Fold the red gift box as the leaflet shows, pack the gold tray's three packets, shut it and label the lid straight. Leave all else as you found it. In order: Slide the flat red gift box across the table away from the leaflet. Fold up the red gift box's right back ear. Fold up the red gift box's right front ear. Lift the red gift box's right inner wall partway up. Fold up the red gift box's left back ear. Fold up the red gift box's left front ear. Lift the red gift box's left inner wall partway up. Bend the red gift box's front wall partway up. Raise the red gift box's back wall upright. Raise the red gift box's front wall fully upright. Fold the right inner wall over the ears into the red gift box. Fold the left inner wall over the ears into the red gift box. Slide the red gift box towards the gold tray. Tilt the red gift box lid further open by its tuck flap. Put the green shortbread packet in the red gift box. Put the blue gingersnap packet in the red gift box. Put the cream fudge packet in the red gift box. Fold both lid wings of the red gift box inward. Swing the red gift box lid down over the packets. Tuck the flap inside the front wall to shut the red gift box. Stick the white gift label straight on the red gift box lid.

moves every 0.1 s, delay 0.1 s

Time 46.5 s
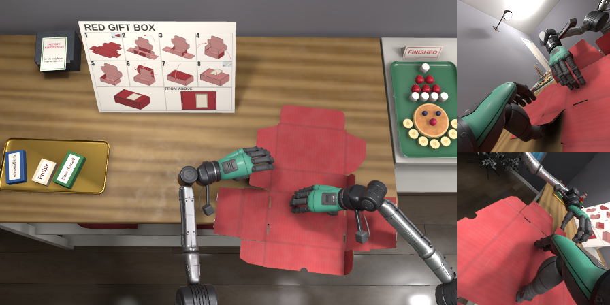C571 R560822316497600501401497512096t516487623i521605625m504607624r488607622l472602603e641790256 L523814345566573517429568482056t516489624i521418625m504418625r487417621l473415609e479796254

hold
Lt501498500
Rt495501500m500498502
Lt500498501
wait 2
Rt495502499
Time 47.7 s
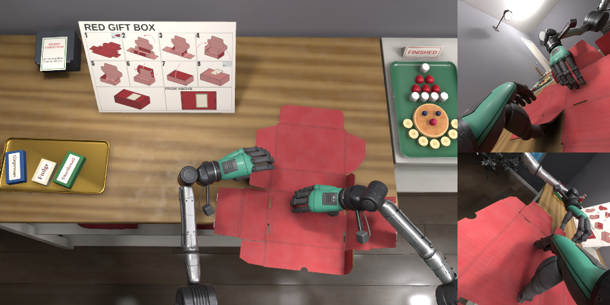C571 R560822316497600502401496512096t514488622i521605625m503607625r488607622l472603603e642790255 L523814345566573517429568482056t515488625i521418625m504418625r487417621l473415609e479796254

Rt498505501
Rt496505501m501496502
Rt501504501
Rt499504501
Rt501503501 L503497501499496502500
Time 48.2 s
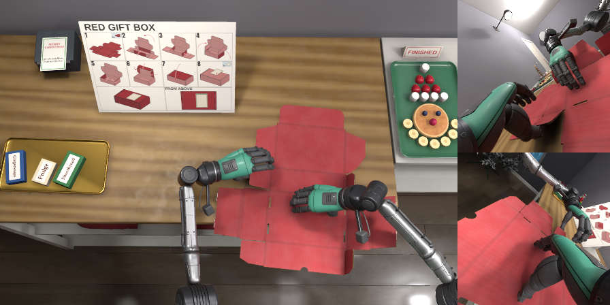C571 R560822316497600502401497512096t515489622i521605625m504608625r488607622l472603603e642790255 L523814345566573517429568482055t515488624i521418625m504418625r487417621l473415609e479796254

Rt500503501m500495503 L508490500498489505500
Rt497504501 L515483499498489504500
Rt498504501m500495503 L521479498499494502500
Rt499503501 L526482499
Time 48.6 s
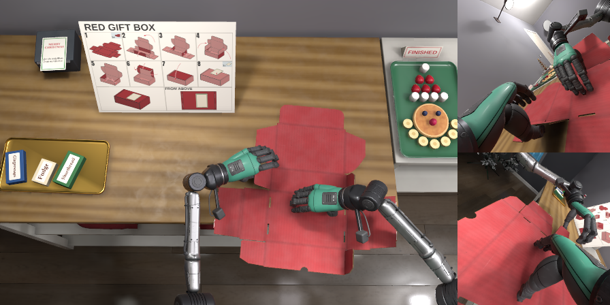C571 R560822316497600502401497512096t515489622i521605625m504608625r488607622l472603603e642790255 L527809344560577523428564472055t514488624i521418625m504418625r487417621l473415609e477800249

Rt497503500m500494502 L530490499t502499501
Rt498503500 L531499498500500499500e508504499
Rt499503500 L531507498
Rt497504501 L526513499
